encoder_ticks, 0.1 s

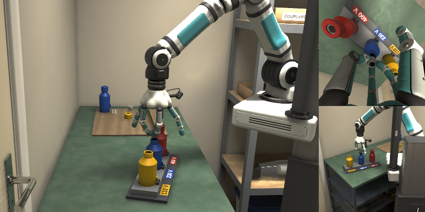R joints -56 26 104 0 49 -46, 352 441 170, 0 0 -100, -21 98 0, 21, tips 0 -18 146, 89 -29 145, 11 15 146, -11 15 146, -89 -29 145. Torso joints 728. Base. Camera -265 1391 581, 52 -81 -27, -84 -55 4
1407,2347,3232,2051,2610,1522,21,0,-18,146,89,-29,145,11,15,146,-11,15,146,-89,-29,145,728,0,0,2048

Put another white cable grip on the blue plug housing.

1408,2349,3234,2054,2605,1518,6,0,-3,138,89,-29,145,3,2,138,-3,4,139,-89,-29,145,728,0,0,2048
